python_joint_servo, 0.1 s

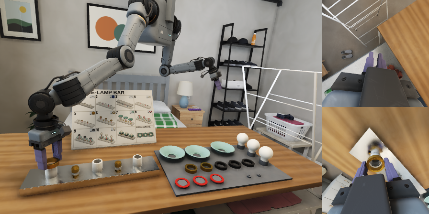R joints 11 35 100 39 44 -66 31, 22 -774 86, 0 1 -100, -15 99 1, 51. L joints -14 10 1 124 -5 -82 4, 438 301 271, 48 13 -87, -4 -98 -17, 14. Torso joints 780. Base. Camera 558 -1138 446, -37 90 -26, 92 40 8
right.servo_j([0.186, 0.615, 1.740, 0.681, 0.774, -1.160, 0.547])
right.gripper.move(0.051)
left.servo_j([-0.244, 0.169, 0.024, 2.165, -0.089, -1.428, 0.066])
left.gripper.move(0.014)
torso.move(0.780)
base.move(0.000, 0.000, 0.000)

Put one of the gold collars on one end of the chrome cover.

right.servo_j([0.184, 0.622, 1.754, 0.654, 0.751, -1.138, 0.563])
right.gripper.move(0.045)
